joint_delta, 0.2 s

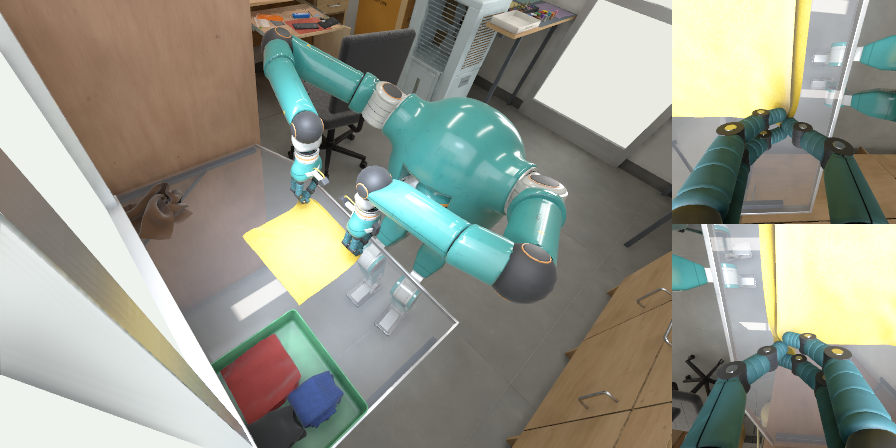R joints 125 89 -89 133 107 -82 70, 374 -228 898, -5 0 -100, 100 -2 -5, 0, tips 0 -5 146, 12 6 147, -12 -4 143. L joints 129 43 -84 112 -73 81 -90, 387 -9 899, -5 1 -100, -100 8 5, 0, tips 0 6 145, 12 -6 146, -12 -3 146. Torso joints 376. Base. Camera 814 228 1574, -50 -38 -78, -71 69 12

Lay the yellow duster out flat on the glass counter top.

R477498492516502515507500t500524486i500480490m500492495 L477497497517504488511501t500478487i500518490m500516491 B500500500
